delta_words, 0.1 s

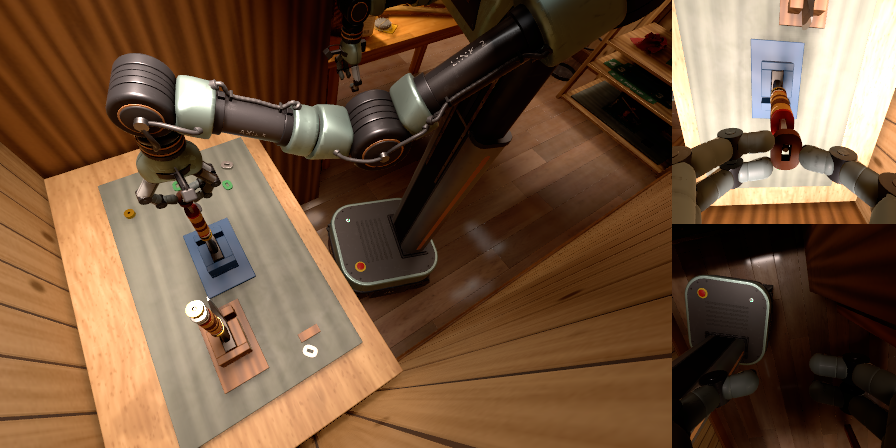R 100 670 895, 7 100 1, -40 2 92, 37, tips 0 -28 129, 12 27 130, -12 26 131. L -231 505 321, -12 99 4, -85 -8 -52, 18, tips 0 20 130, 12 -15 130, -12 -16 131. Base. Camera 1547, 8 87 49, 100 -9 0

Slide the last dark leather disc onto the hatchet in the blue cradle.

R right 0 open 1t500500500i500500500m500500500 L down 16 tipaway 0 close 15t500490495i500508496m500508496 B500500500
